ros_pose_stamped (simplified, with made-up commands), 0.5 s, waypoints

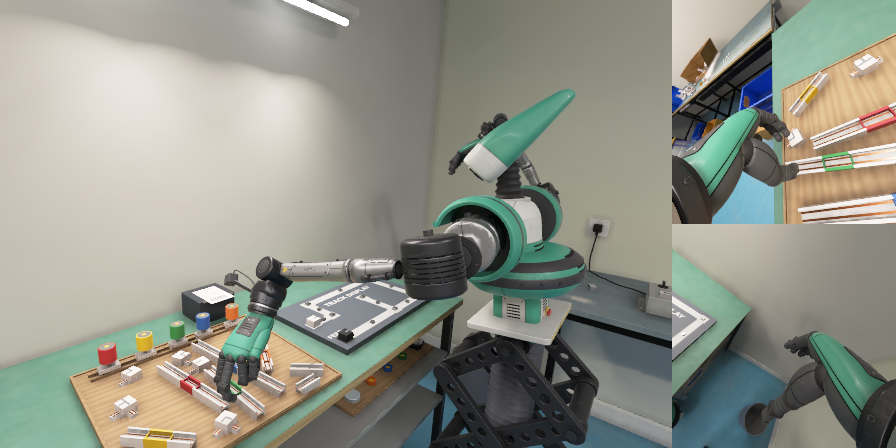R 328 -400 1267, 0 0 -100, 100 0 0, 96, tips 15 -12 123, 21 106 124, 4 106 125, -13 107 122, -28 104 102. L 303 667 898, 0 -1 -100, 29 -96 1, 43, tips 15 -18 124, 24 -76 126, 6 -76 125, -10 -41 66, -22 -39 60. Base. Camera -229 1015 1351, 64 -74 -21, -75 -66 3
right_pose: {position: {x: 0.3280, y: -0.3997, z: 1.2666}, orientation: {x: -0.706, y: -0.708, z: -0.001, w: 0.002}}
right_gripper: {position: 0.0960}
right_thumb: {thumb_x: 0.0149, thumb_y: -0.0120, thumb_z: 0.1231}
right_index: {index_x: 0.0211, index_y: 0.1056, index_z: 0.1242}
right_middle: {middle_x: 0.0039, middle_y: 0.1063, middle_z: 0.1253}
right_ring: {ring_x: -0.0125, ring_y: 0.1067, ring_z: 0.1216}
right_little: {little_x: -0.0281, little_y: 0.1044, little_z: 0.1022}
left_pose: {position: {x: 0.3034, y: 0.6667, z: 0.8977}, orientation: {x: 0.989, y: 0.147, z: 0.000, w: 0.005}}
left_gripper: {position: 0.0435}
left_thumb: {thumb_x: 0.0150, thumb_y: -0.0176, thumb_z: 0.1242}
left_index: {index_x: 0.0238, index_y: -0.0759, index_z: 0.1257}
left_middle: {middle_x: 0.0060, middle_y: -0.0761, middle_z: 0.1252}
left_ring: {ring_x: -0.0103, ring_y: -0.0406, ring_z: 0.0663}
left_little: {little_x: -0.0217, little_y: -0.0389, little_z: 0.0596}
base: {forward: 0.0000, left: 0.0000, turn_left: 0.000}

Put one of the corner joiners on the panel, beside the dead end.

right_pose: {position: {x: 0.3283, y: -0.3999, z: 1.2664}, orientation: {x: -0.706, y: -0.708, z: -0.001, w: 0.002}}
left_pose: {position: {x: 0.2939, y: 0.7025, z: 0.8846}, orientation: {x: 0.987, y: 0.160, z: -0.002, w: 0.000}}
left_gripper: {position: 0.0441}
left_thumb: {thumb_x: 0.0148, thumb_y: -0.0176, thumb_z: 0.1241}
left_index: {index_x: 0.0237, index_y: -0.0755, index_z: 0.1256}
left_middle: {middle_x: 0.0060, middle_y: -0.0762, middle_z: 0.1252}
left_ring: {ring_x: -0.0103, ring_y: -0.0407, ring_z: 0.0664}
left_little: {little_x: -0.0215, little_y: -0.0388, little_z: 0.0597}
base: {forward: -0.0001, left: 0.0001, turn_left: 0.000}
